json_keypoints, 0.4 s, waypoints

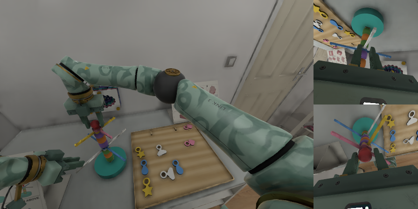R 535 32 300, 0 0 -100, -26 -97 1, 41. L 471 123 197, 35 -52 -78, 83 56 -1, 20. Base. Head -27 34. Camera 137 -41 615, 73 -38 -57, -46 -89 0
{"right": {"points": [535.6, 32.2, 419.9, 543.0, 61.0, 299.8, 527.2, 2.4, 300.1]}, "left": {"points": [430.0, 186.3, 290.8, 488.1, 134.7, 197.2, 454.8, 112.2, 197.5]}, "base": [0.0, 0.0, 0.000], "head": [-0.478, 0.600]}

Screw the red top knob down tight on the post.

{"right": {"points": [535.6, 31.7, 420.1, 516.9, 55.6, 300.1, 553.7, 7.3, 300.1]}, "left": {"points": [430.1, 186.1, 290.9, 488.2, 134.5, 197.3, 455.0, 112.1, 197.7]}, "base": [0.0, 0.2, 0.000]}
